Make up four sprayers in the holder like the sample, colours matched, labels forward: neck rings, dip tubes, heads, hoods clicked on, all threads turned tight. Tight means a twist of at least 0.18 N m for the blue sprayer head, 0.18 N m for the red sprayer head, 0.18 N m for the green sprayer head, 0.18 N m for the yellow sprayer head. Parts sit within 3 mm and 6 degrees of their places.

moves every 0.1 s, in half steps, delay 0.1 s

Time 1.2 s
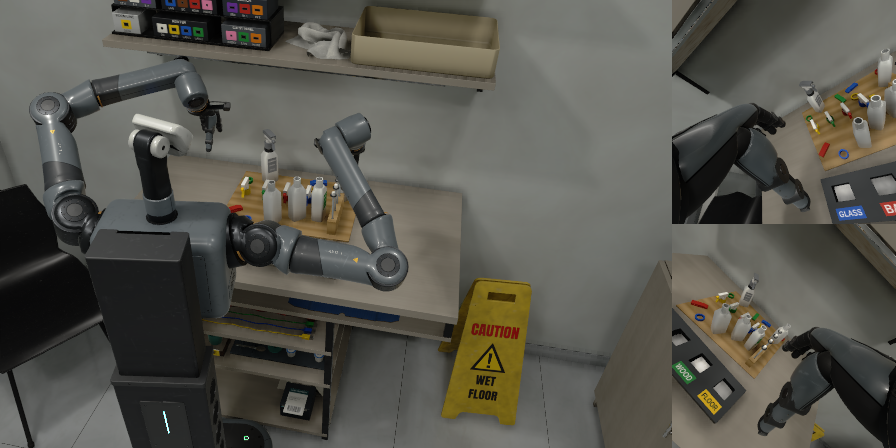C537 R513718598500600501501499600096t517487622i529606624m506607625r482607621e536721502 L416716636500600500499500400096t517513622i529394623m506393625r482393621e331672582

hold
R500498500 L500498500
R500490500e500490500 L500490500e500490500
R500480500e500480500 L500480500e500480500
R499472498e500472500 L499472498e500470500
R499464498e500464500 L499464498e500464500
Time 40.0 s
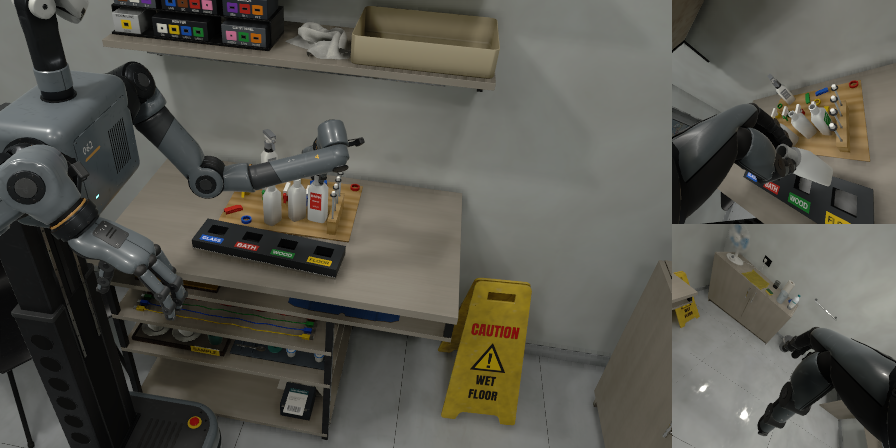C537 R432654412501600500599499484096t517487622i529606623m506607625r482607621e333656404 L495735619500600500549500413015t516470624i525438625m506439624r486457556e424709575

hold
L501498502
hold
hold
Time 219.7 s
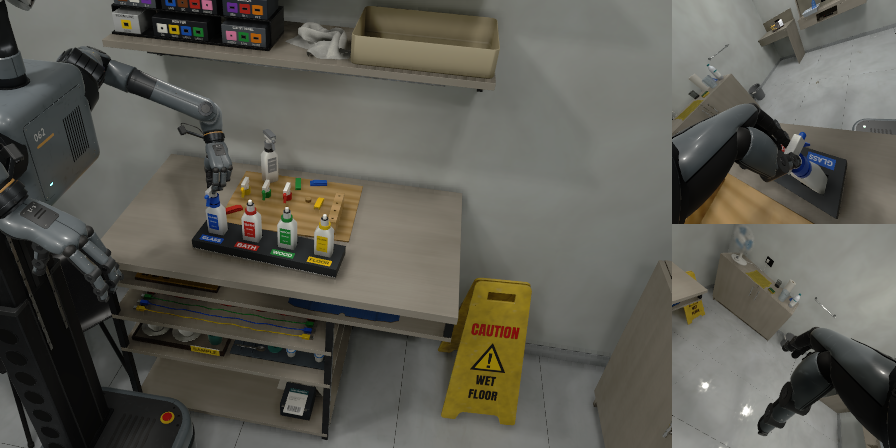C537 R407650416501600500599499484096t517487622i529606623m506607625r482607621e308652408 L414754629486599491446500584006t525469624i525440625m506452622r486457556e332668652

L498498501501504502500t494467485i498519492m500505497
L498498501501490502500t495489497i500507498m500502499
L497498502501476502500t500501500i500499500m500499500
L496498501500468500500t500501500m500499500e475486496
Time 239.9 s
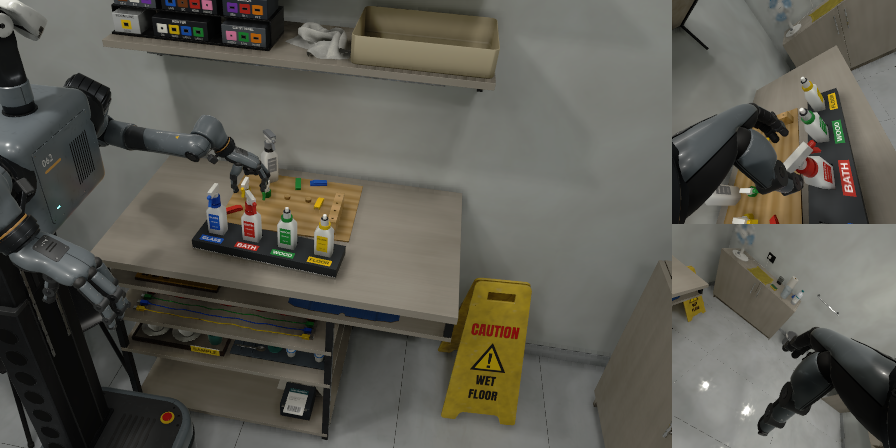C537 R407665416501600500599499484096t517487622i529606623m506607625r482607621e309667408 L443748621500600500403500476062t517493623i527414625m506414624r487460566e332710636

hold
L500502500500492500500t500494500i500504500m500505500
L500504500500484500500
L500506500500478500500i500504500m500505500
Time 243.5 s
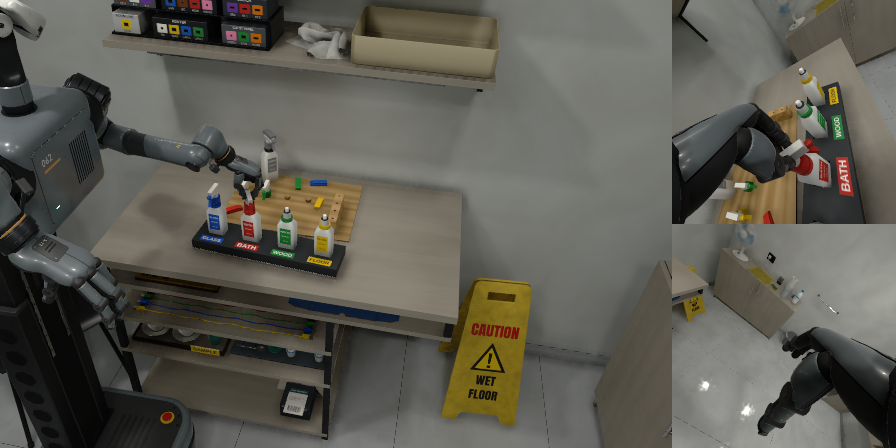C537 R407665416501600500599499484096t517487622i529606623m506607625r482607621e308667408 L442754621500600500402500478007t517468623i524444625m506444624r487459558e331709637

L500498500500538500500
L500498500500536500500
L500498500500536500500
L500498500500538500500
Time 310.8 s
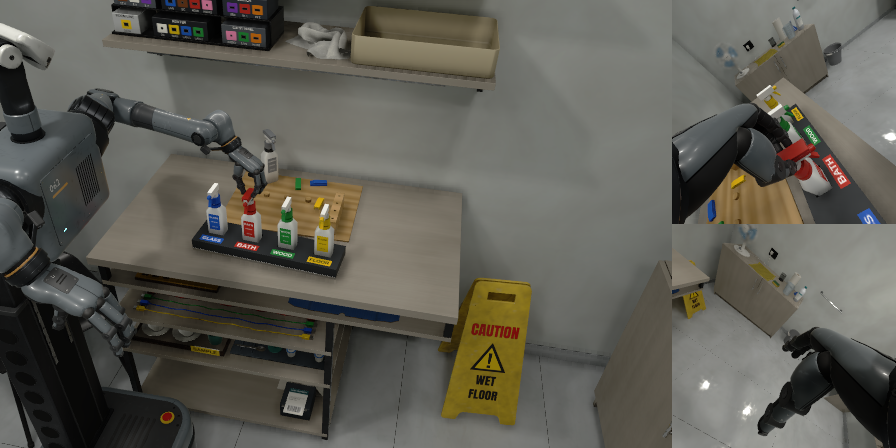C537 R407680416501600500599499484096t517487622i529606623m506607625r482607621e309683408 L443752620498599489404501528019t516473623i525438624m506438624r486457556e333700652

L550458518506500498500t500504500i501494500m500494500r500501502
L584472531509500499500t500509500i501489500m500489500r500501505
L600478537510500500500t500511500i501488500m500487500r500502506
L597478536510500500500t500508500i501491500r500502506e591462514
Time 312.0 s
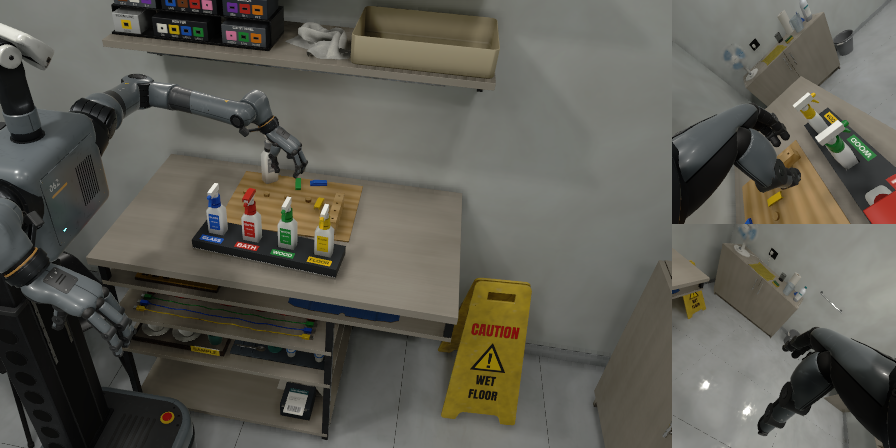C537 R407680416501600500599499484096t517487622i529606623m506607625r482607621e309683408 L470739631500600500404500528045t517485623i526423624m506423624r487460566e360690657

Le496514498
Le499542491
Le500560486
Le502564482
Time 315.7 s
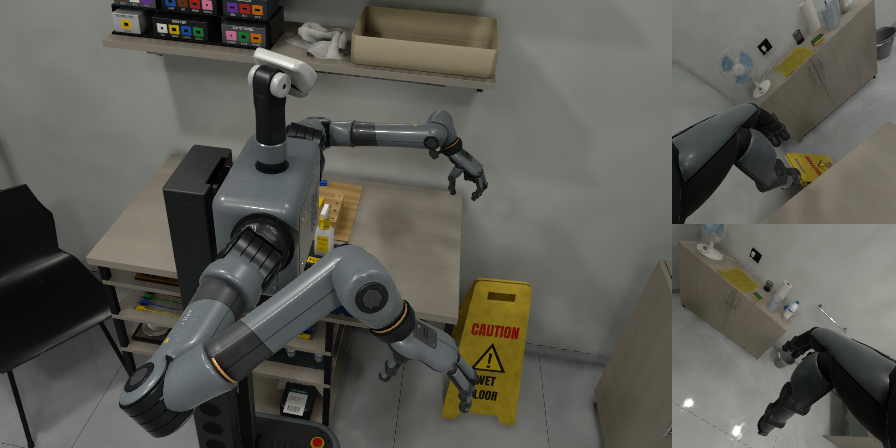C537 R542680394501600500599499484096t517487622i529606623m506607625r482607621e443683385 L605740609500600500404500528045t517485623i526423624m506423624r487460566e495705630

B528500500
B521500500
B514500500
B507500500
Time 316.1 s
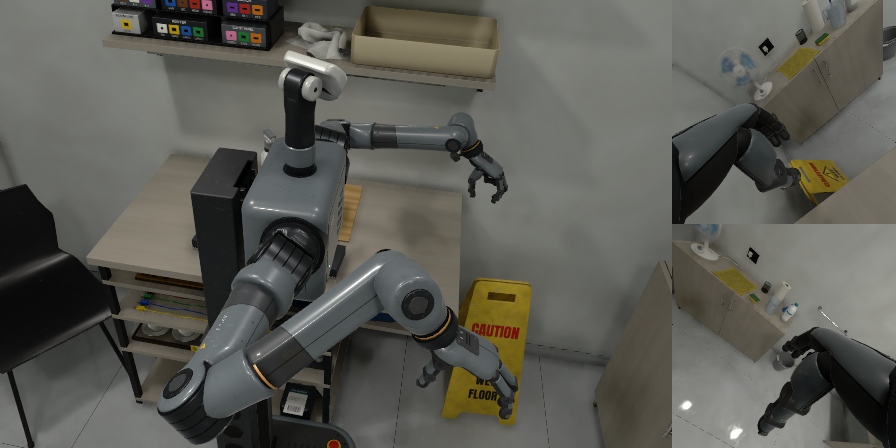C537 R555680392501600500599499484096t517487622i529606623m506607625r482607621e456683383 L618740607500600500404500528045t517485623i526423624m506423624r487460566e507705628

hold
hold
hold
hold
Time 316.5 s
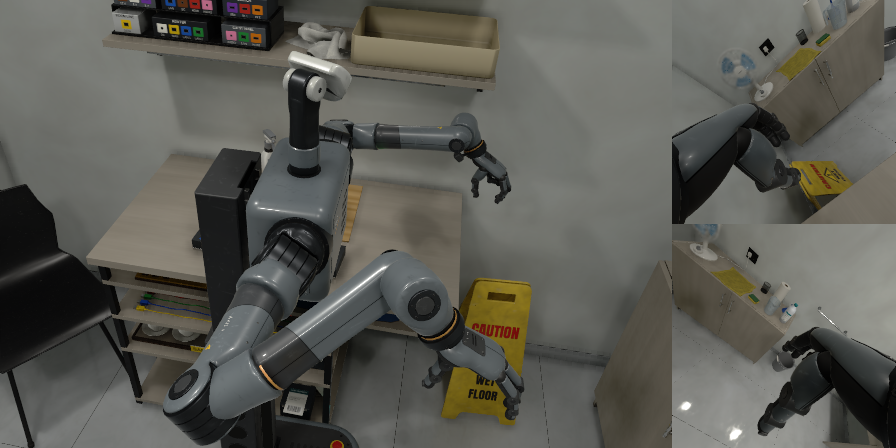C537 R555680392501600500599499484096t517487622i529606623m506607625r482607621e457683383 L619739606500600500404500528045t517485623i526423624m506423624r487460566e509705628

hold
hold
hold
hold
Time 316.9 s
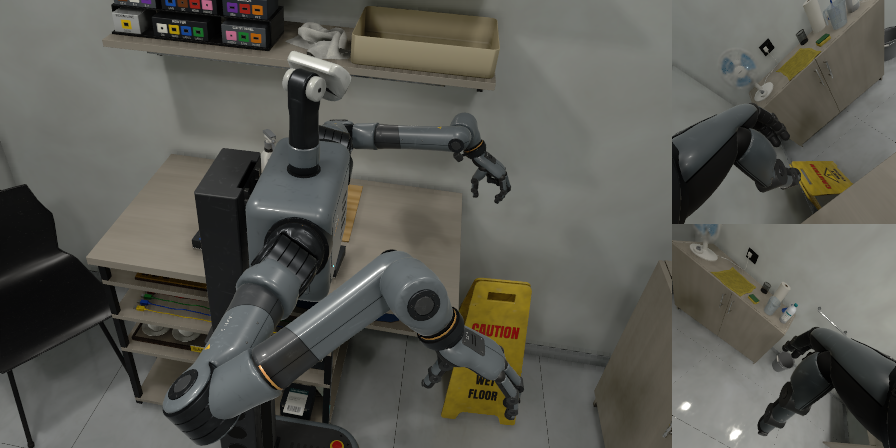C537 R556680392501600500599499484096t517487622i529606623m506607625r482607621e457683383 L619740606500600500404500528045t517485623i526423624m506423624r487460566e509705628

L480508517500492500500
L458518535498482501500
L438528551496474501500
L427532562496468501500
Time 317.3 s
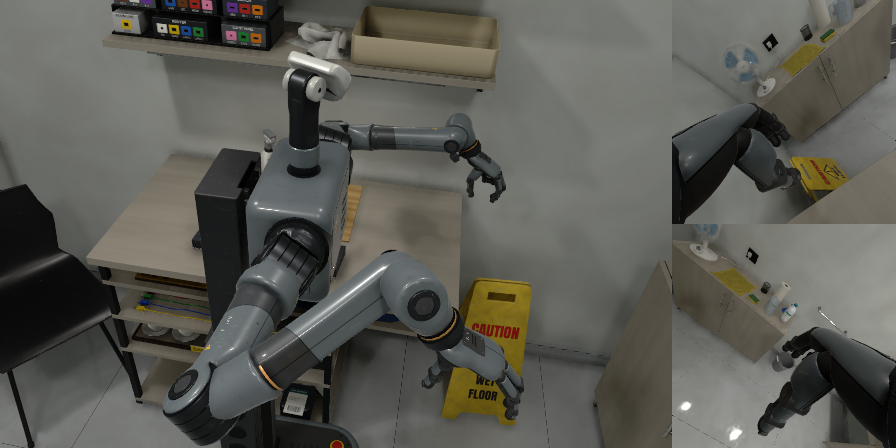C537 R556680392501600500599499484096t517487622i529606623m506607625r482607621e457683383 L615741610500600499403500522045t517484623i526423624m506422624r487460566e504707627

L422534566497466500500
L422536566497464500500
L422536566497464502500
L422536566497466502500
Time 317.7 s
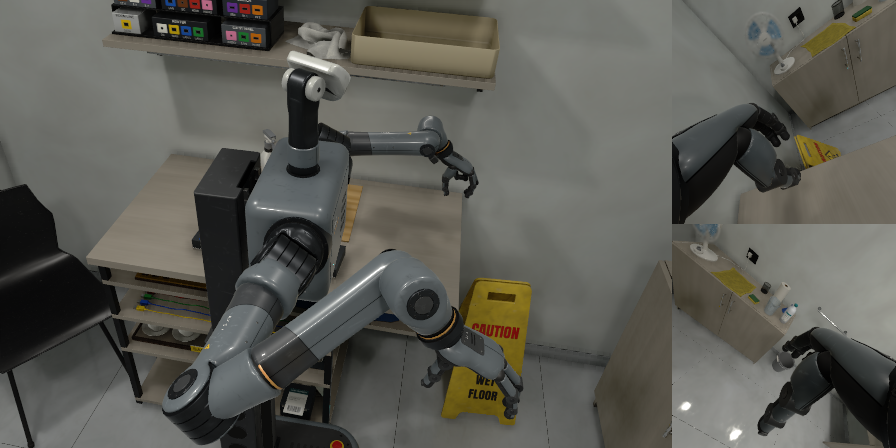C537 R556680392501600500599499484096t517487622i529606623m506607625r482607621e457683383 L597749625501600496400501494045t517484623i526423624m506422624r487460566e481712622

L422536566497466500500
L422536566497466500500
L420536567497466500500
L420534567497466500500
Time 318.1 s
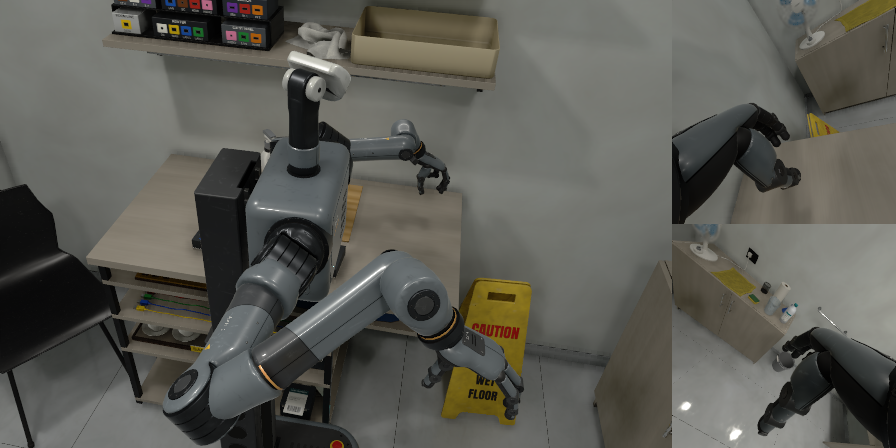C537 R556680392501600500599499484096t517487622i529606623m506607625r482607621e457683383 L580757639502600494405500469045t517484623i526423624m506422624r487460566e467715613

L422534566497466500500
L422536566497466500500
L422536566497466500500
L422536566496466498500
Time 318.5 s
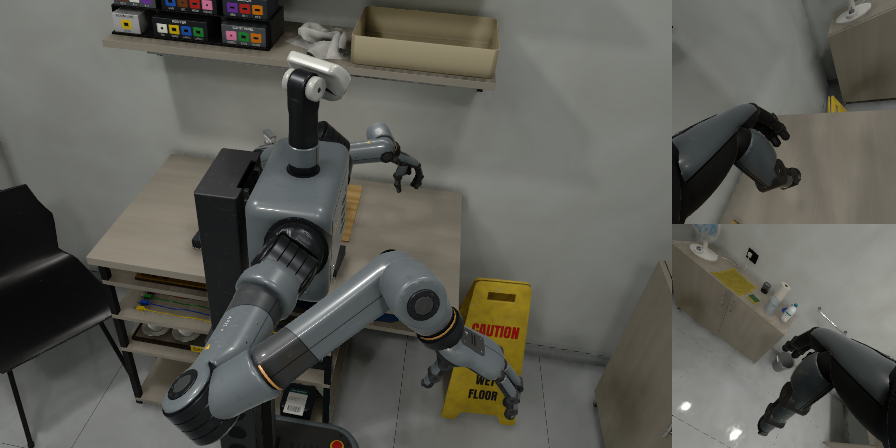C537 R556680392501600500599499484096t517487622i529606623m506607625r482607621e457683383 L565763652505600492414500448045t517484623i526423624m506422624r487460566e460717607

L422534566498466497500
L422534566499466498500
L421534564497466500500
L422534566498466497500
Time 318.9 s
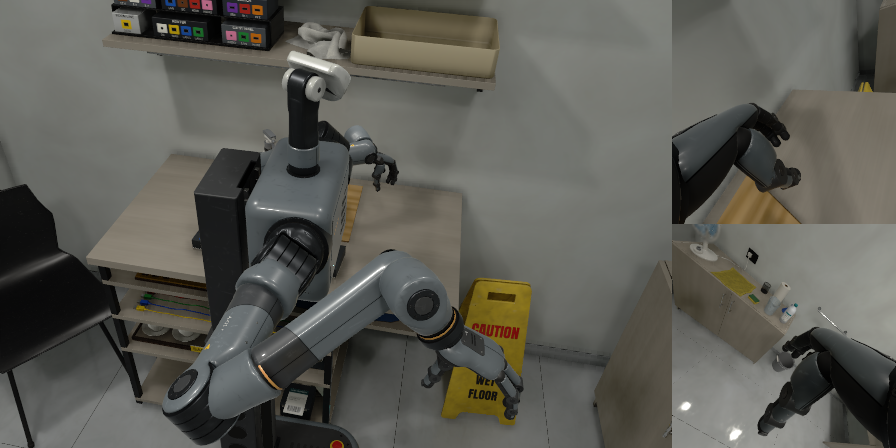C537 R556680392501600500599499484096t517487622i529606623m506607625r482607621e457683383 L546772668509599492433500426045t517484623i526423624m506422624r487460566e455720598

L422534566498466497500
L422534566499466498500
L421536564499466498500
L421534564500466497500
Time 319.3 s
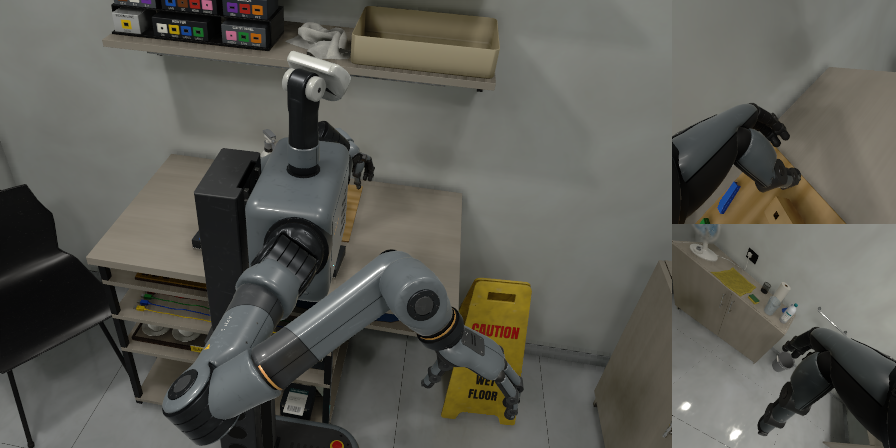C537 R556680392501600500599499484096t517487622i529606623m506607625r482607621e457683383 L532778681513599492450499413045t517484623i526423624m506422624r487460566e454722596

L421534564500464497500
L422534563500464497500
L421536564500464497500
L423534565500466497500
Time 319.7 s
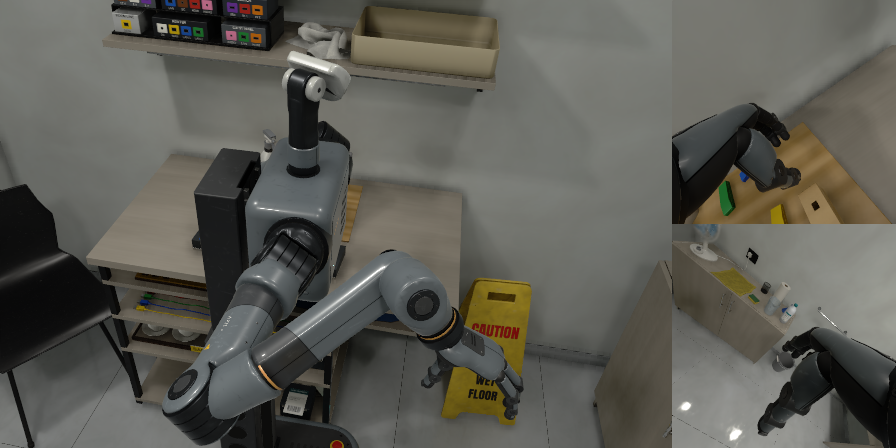C537 R556680392501600500599499484096t517487622i529606623m506607625r482607621e457683383 L514785695517598495475500403045t517484623i526423624m506422624r487460566e457725595

L423534565500466497500
L427532562500468497500
L442526549500474497500
L460516534502480499500
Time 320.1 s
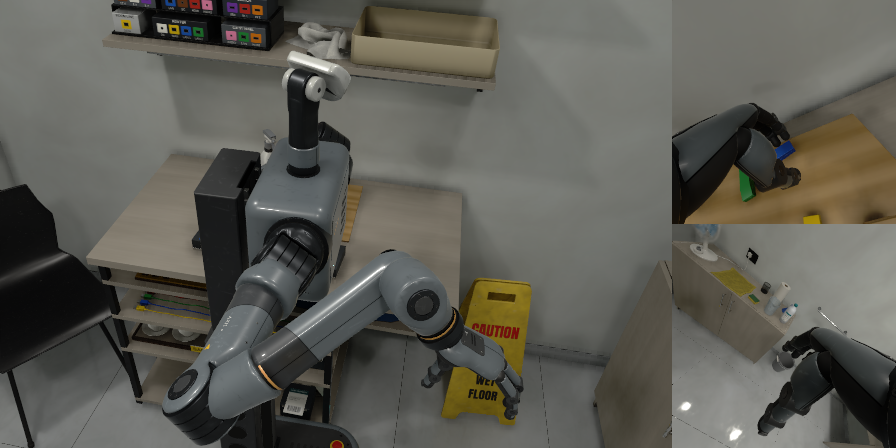C537 R556680392501600500599499484096t517487622i529606623m506607625r482607621e457683383 L498793708520598499499499400045t517484623i526423624m506422624r487460566e463726600

L478508518
hold
hold
hold
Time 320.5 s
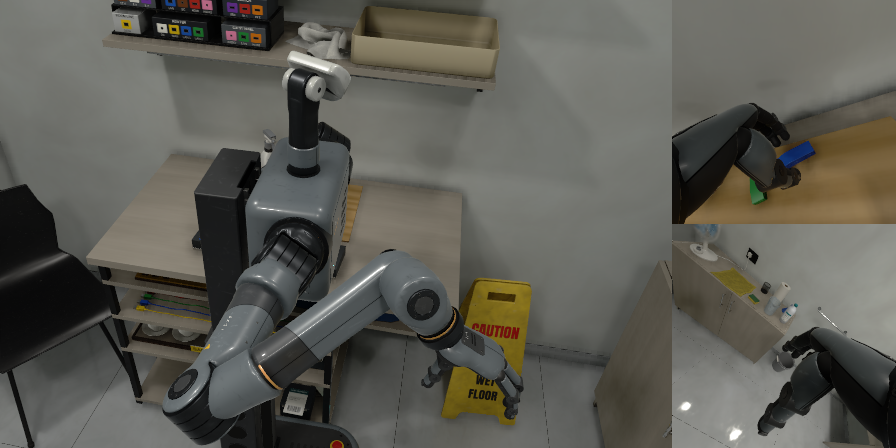C537 R556680392501600500599499484096t517487622i529606623m506607625r482607621e457683383 L492795713521598501508500400045t517484623i526423624m506422624r487460566e467726603

hold
hold
L502504503500498500500t500494500i500504500m500505500
L505508507
L506514505i500504500m500505500
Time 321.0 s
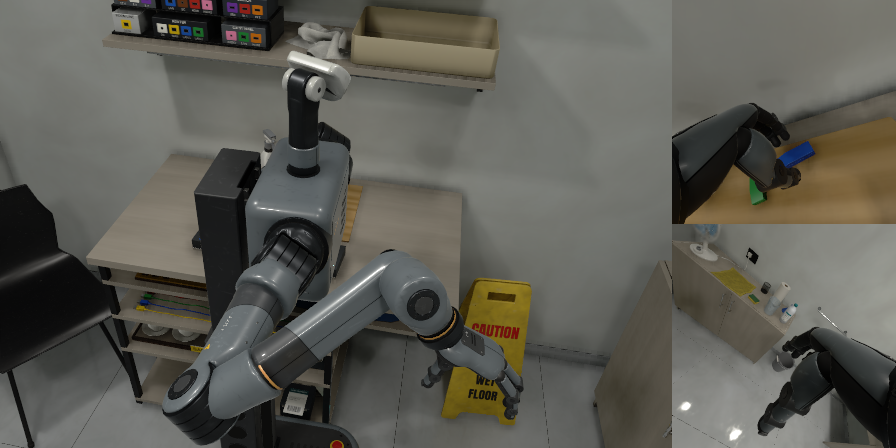C537 R556680392501600500599499484096t517487622i529606623m506607625r482607621e457683383 L492796713521598502509500400044t517484623i526423624m506423624r487460566e467727603

L505518504t500496500i500504500m500505500
L504520502t500497500m500505500
L501516502t500497500i500504500m500505500
L500510500t500497500i500504500m500505500
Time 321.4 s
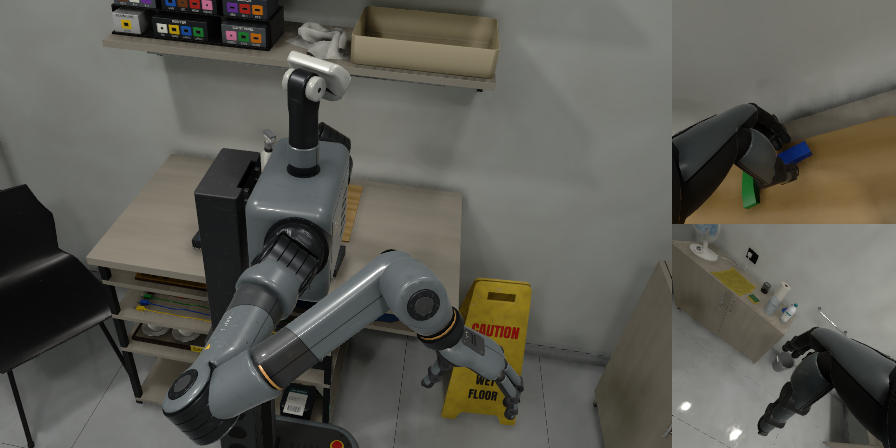C537 R556680392501600500599499484096t517487622i529606623m506607625r482607621e457683383 L494799714521598502509500400032t517478623i526429624m506430624r487460566e470727604

L500506500t500496500m500505500
Li500503500m500505500
Lt500496500i500504500m500505500
Lt500496500m500505500
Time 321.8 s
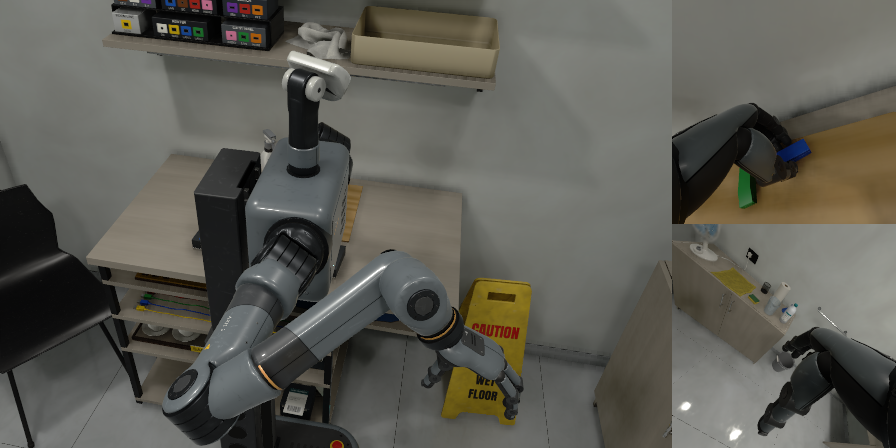C537 R556680392501600500599499484096t517487622i529606623m506607625r482607621e457683383 L494801714521598502509500400022t517474624i525433624m506437625r487460566e471727605

Lt499501500i500504500m500501500
Li500504501
hold
Li500505500
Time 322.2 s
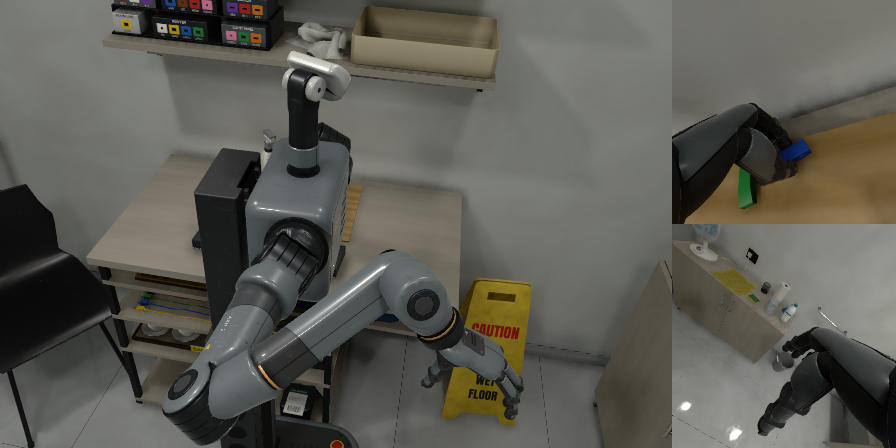C537 R556680392501600500599499484096t517487622i529606623m506607625r482607621e457683383 L494801714521598502509500400020t517474624i525437625m506438625r487460566e471727605

Li499507500
Lt501492498i500505498m500504498
Lt503476493i499510496m500510496r500500498
Lt505463485i499516492m500516492r500500497
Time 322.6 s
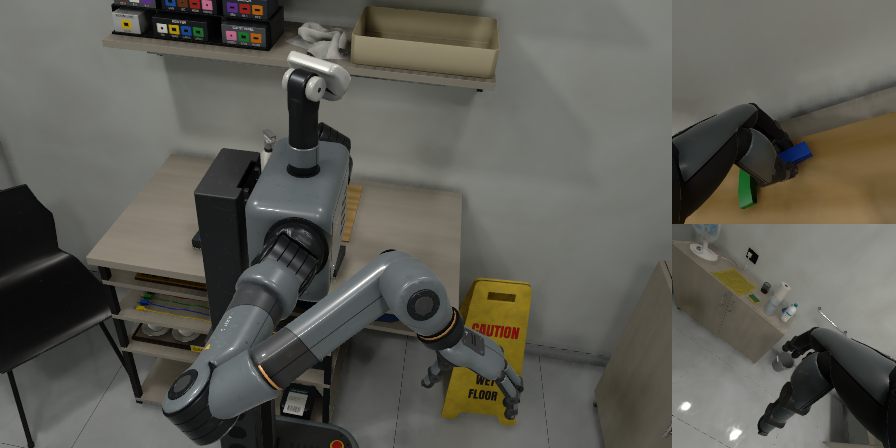C537 R556680392501600500599499484096t517487622i529606623m506607625r482607621e457683383 L494801714521598502509500400017t516474623i525441625m506440624r487460566e471727605

Lt505462484i498519492m500516492
L500496500i498520491m500517491r500500497
L498480497501502502500r500500497
L490462493500506503500
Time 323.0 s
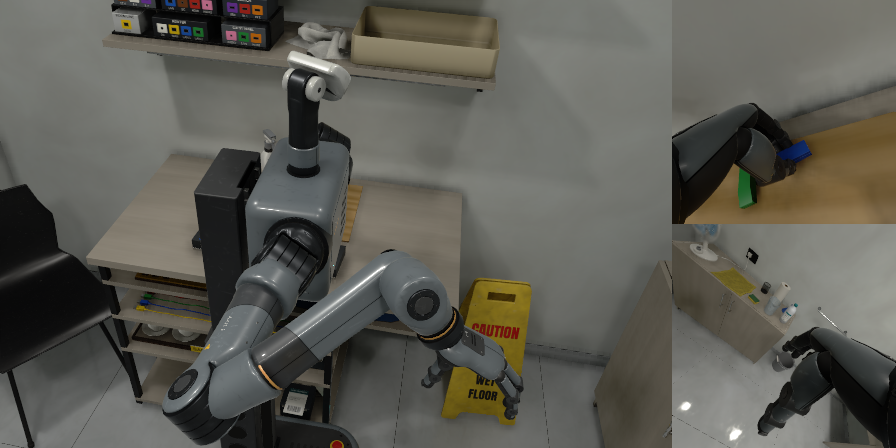C537 R556680392501600500599499484096t517487622i529606623m506607625r482607621e457683383 L494801714521598502509500400015t516471623i525441625m506440624r487459563e471727605

L477452482500514507500r500500497
L463452470500524510500e432466480
L458450461499528513500e424456476
L457446457500530514500r500499498e429456470
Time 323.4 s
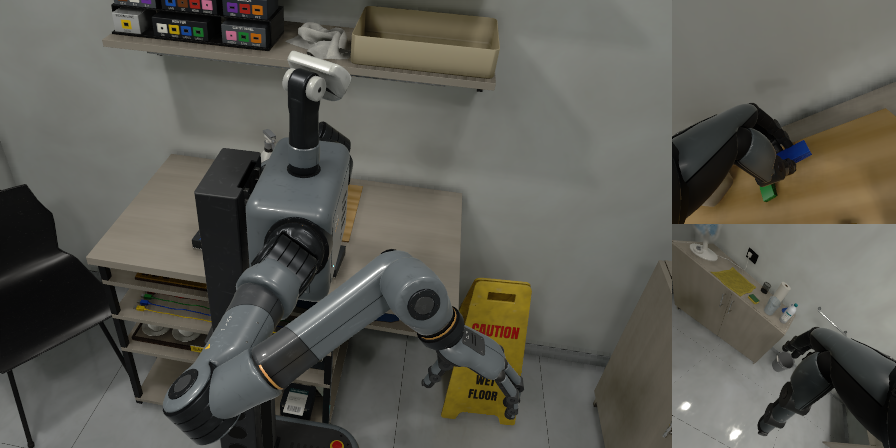C537 R556680392501600500599499484096t517487622i529606623m506607625r482607621e457683383 L488790709514599500496501400015t516472623i525441625m506440624r487459559e457721600

L463444452500528514500e444474459
L468448452500526514500e459492453
L476462460501520512500r500499498e478506459
L485474472501514509500e491510470
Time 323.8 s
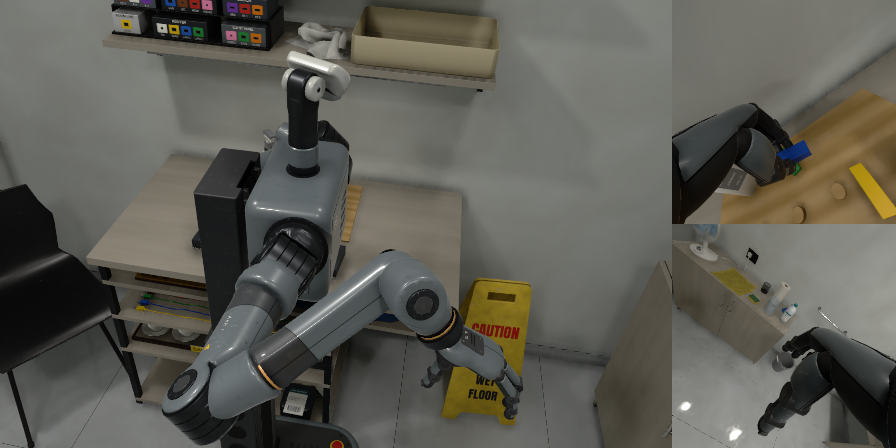C537 R556680392501600500599499484096t517487622i529606623m506607625r482607621e457683383 L480779700503600500477500403015t516472623i525441625m506440624r487458558e447718590

L492488486e498508484
hold
L501500502
hold
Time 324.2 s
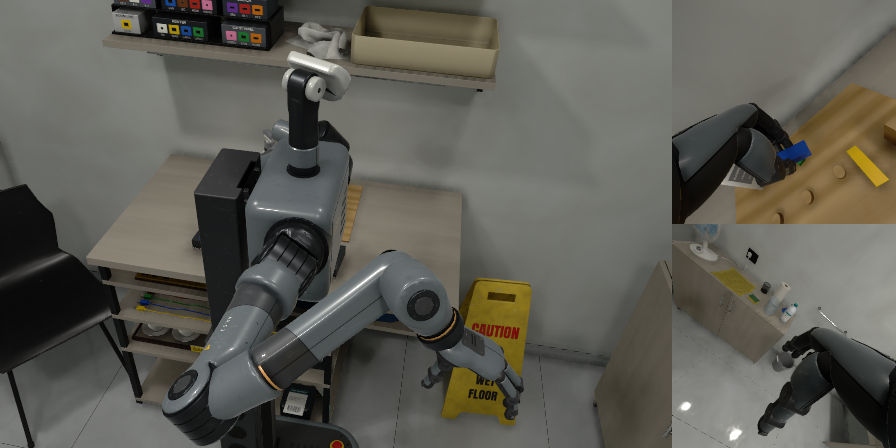C537 R556680392501600500599499484096t517487622i529606623m506607625r482607621e457683383 L478777697500600500472500404015t516472623i525441625m506440624r486458556e447719588

hold
hold
R500496500 L500496500
R500486500e500486500 L500486500e500486500
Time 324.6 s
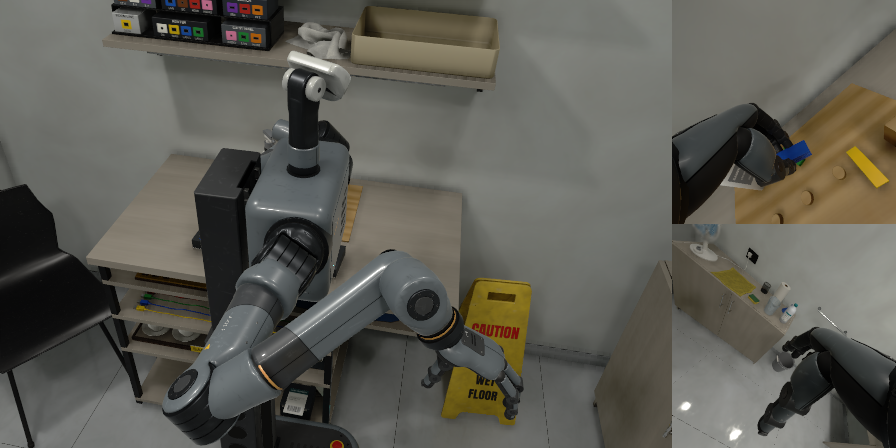C537 R556680392501600500599499484096t517487622i529606623m506607625r482607621e457683383 L478777697500600500473500404015t516472623i525441625m506440624r486458556e447719588

R500472500e500472500 L500472500e500470500
R500458500e500460500 L500460500e500458500
R500450500e502452499 L500450500e498454501
R500446500e503450498 L500446500e497454500
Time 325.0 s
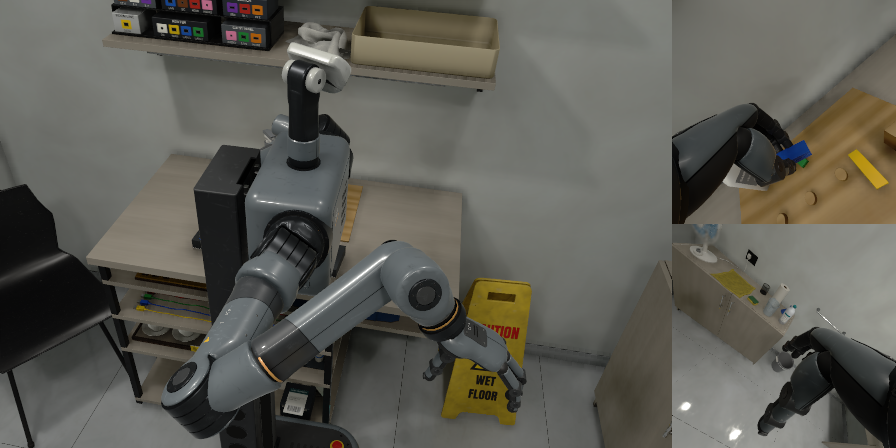C537 R556673392501600500599499484096t517487622i529606623m506607625r482607621e458675383 L478770697501600500473500404015t516472623i525441625m506440624r486458556e447711588

R500452500e502456499 L500452500e498456501
R500458500e500460500 L500460500e500458500
R500460500e500460500 L500460500e500458500
R500460500e500460500 L500460500e500458500
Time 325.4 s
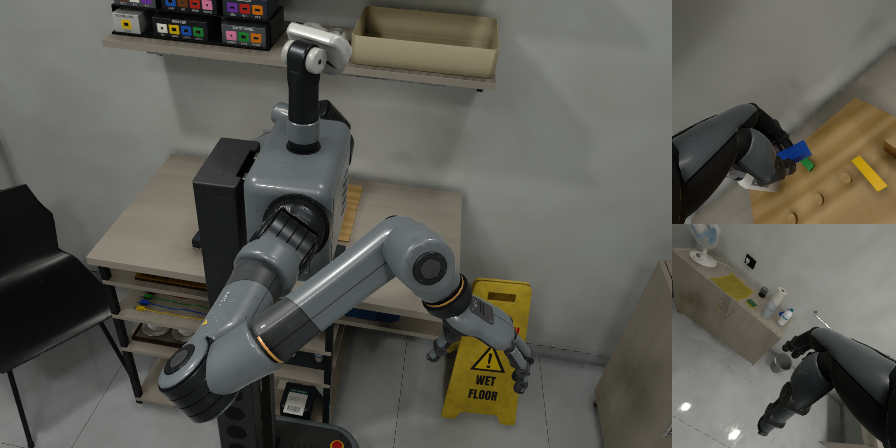C537 R556663392501600500599499484096t517487622i529606623m506607625r482607621e458665383 L478759697501600500473500404015t516472623i525441625m506440624r486458556e447702588

R500460500e498460501 L500460500e500458500
R500460500e498458501 L499460498e500460500
R500460500e498460501 L500460500e500460500
R500466500e498464501 L500466500e503462500
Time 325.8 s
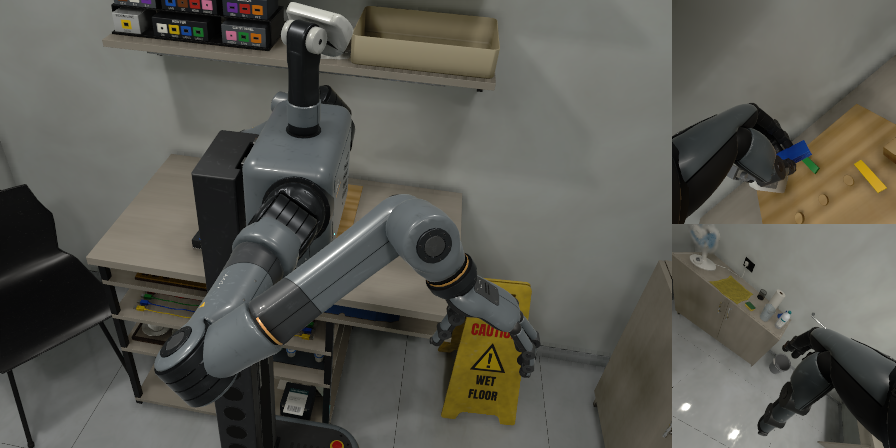C537 R556655392501600500599499484096t517487622i529606623m506607625r482607621e458658383 L478752697501600500473500404015t516471623i525441625m506440624r486458556e447695588

R500476500e494470502 L500476500e504468499
hold
hold
hold
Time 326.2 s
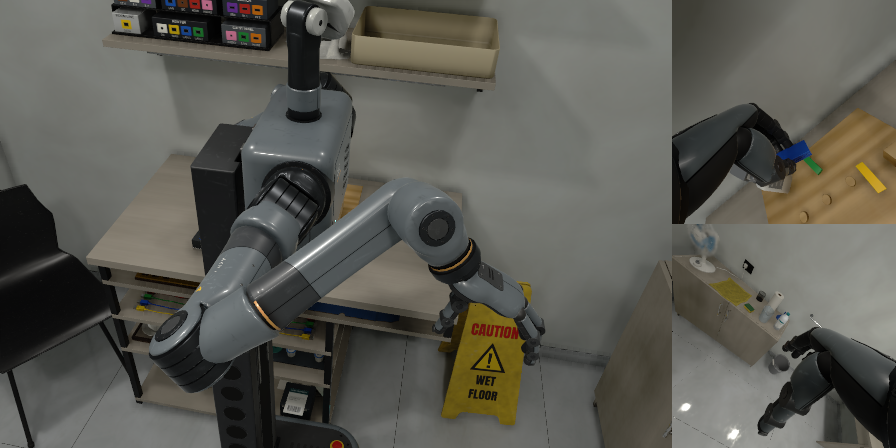C537 R556650392501600500599499484096t517487622i529606623m506607625r482607621e457652383 L478747697500600500473500404015t516472623i525441625m506440624r486458556e447689588

hold
hold
L512498486501508502500e505512489
L528500470501514502500e507522475
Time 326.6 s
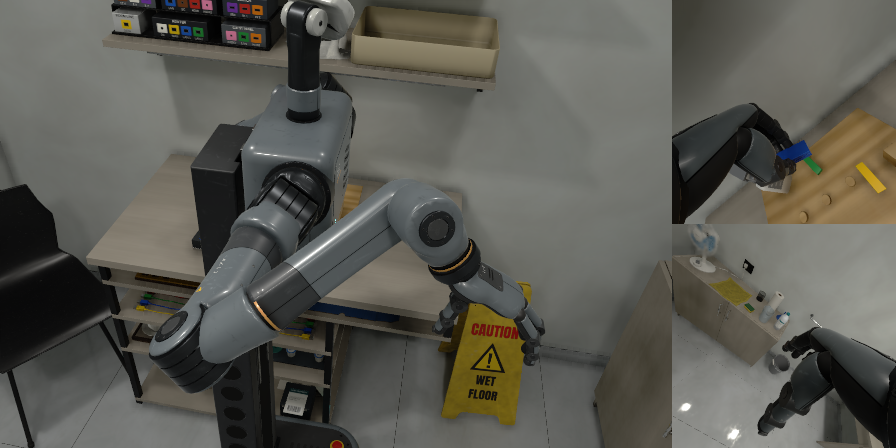C537 R556650392501600500599499484096t517487622i529606623m506607625r482607621e457652383 L478747697500600500472500404015t516471623i525441625m506440624r486458556e447689588

L542500455500520500500e501518470
L549500445500526500500
R500500497 L551500441500528500500
L549500445500524500500t507464484r500499500
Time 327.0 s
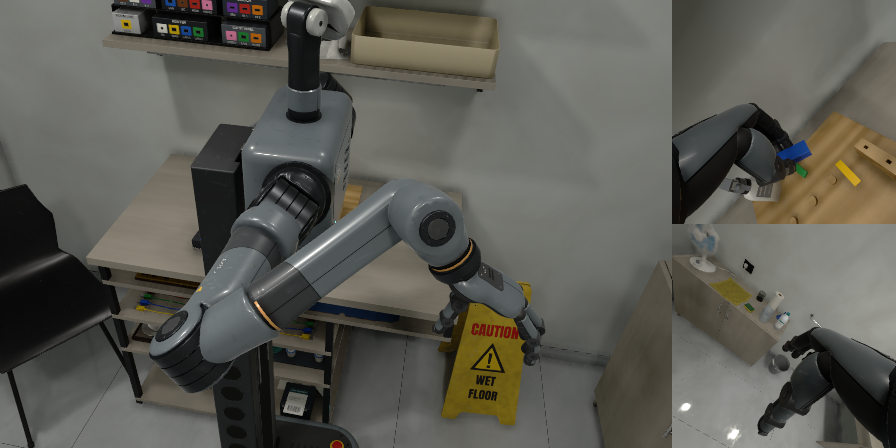C537 R556650392501600500599499484096t517487622i529606623m506607625r482607621e457652383 L489747685500600501454501411015t516471623i525441625m506440624r486458556e446692580

L539500458498520501500
L528500470498514501500
L514500485
L504500495499502498500
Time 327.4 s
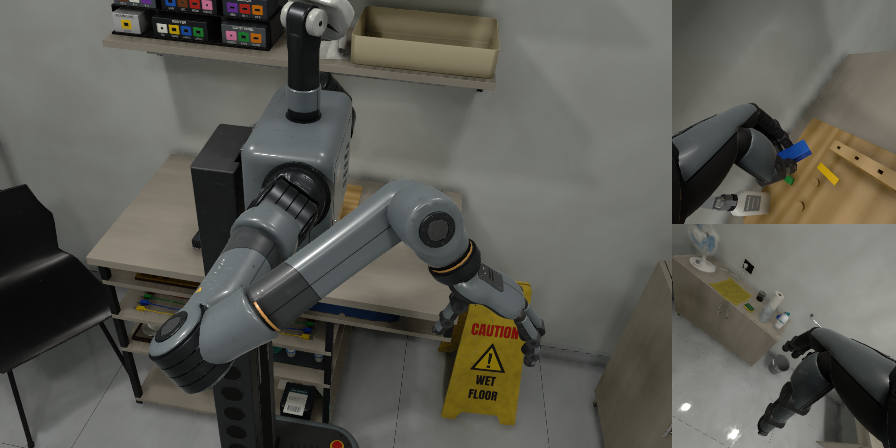C537 R556650392501600500599499484096t517487622i529606623m506607625r482607621e457652383 L495747678499600500445500416015t517472623i525440625m506441624r486457556e445692578

hold
hold
hold
B496500500
